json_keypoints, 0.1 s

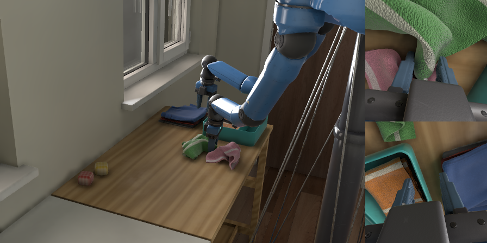R 577 -358 134, 7 -1 -100, 99 -7 7, 44. L 451 -179 28, 8 -13 -99, 10 -99 13, 38. Base. Camera -154 1469 875, 39 -84 -39, -90 -43 4
{"right": {"points": [569.2, -356.3, 253.6, 545.7, -355.3, 131.6, 609.2, -360.1, 136.1]}, "left": {"points": [440.7, -163.8, 146.3, 453.3, -207.7, 31.6, 447.8, -150.3, 23.8]}, "base": [0.0, 0.0, 0.000]}

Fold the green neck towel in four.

{"right": {"points": [569.2, -356.3, 253.5, 545.8, -355.3, 131.6, 609.3, -360.1, 136.0]}, "left": {"points": [440.2, -154.7, 144.4, 452.3, -194.1, 29.0, 447.6, -145.6, 22.4]}, "base": [0.0, 0.2, 0.000]}
